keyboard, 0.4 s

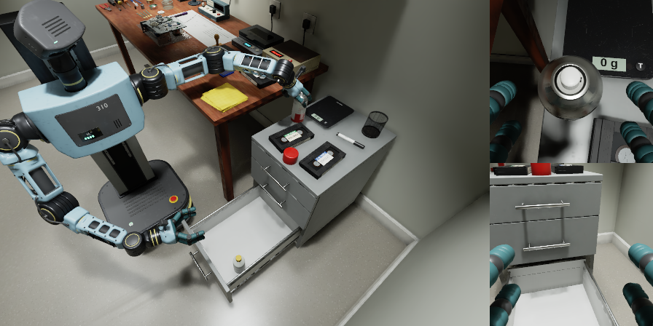R -190 854 407, 90 13 41, 41 0 -91, 89, tips 19 -52 131, 19 53 131, -19 53 131, -19 -53 131. L 236 668 935, 45 80 39, 66 0 -75, 85, tips 19 51 131, 19 -51 131, -19 -51 131, -19 51 131. Camera 1415, -1 77 63, 100 1 0

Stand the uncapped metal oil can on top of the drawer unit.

L> a21 r45 s18 x1
